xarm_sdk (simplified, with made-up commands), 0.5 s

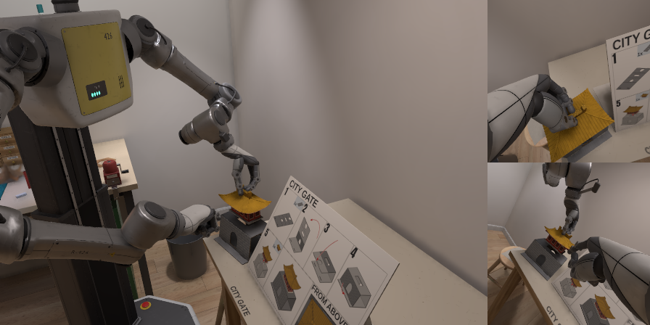R 448 -123 166, 12 36 -93, 29 88 38, 0, tips 27 85 102, 31 118 132, 5 43 70, -11 40 63. L 474 110 187, 7 -36 -93, -67 -71 22, 3, tips 16 -34 136, 24 -53 127, 7 -54 123, -11 -72 131. Base. Camera 845 -840 722, -33 85 -40, 94 34 -7
right.set_servo_cartesian([448.5, -123.1, 166.1, 157.8, -0.1, 161.6])
right.set_gripper_position(0)
right.move_thumb(27.2, 85.3, 102.0)
right.move_index(31.2, 118.3, 131.6)
right.move_middle(5.4, 43.3, 70.1)
right.move_ring(-10.7, 40.4, 63.2)
left.set_servo_cartesian([473.6, 110.1, 186.9, 166.6, -17.0, -39.2])
left.set_gripper_position(24)
left.move_thumb(15.8, -34.4, 135.5)
left.move_index(23.9, -53.3, 127.3)
left.move_middle(6.9, -53.7, 122.8)
left.move_ring(-11.4, -72.2, 131.2)
base.move(0.0, 0.0, 0.0)

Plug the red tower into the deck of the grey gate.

right.set_servo_cartesian([448.3, -123.0, 166.1, 157.8, -0.1, 161.6])
right.move_thumb(27.4, 85.1, 101.5)
right.move_index(31.2, 118.4, 131.6)
right.move_middle(5.8, 42.6, 69.8)
right.move_ring(-10.6, 40.6, 63.5)
left.set_servo_cartesian([472.6, 109.3, 183.3, 166.5, -17.0, -39.2])
left.set_gripper_position(0)
left.move_thumb(20.8, -59.8, 127.0)
left.move_index(22.0, -44.3, 122.1)
left.move_middle(4.9, -44.8, 116.7)
left.move_ring(-11.4, -70.6, 131.0)
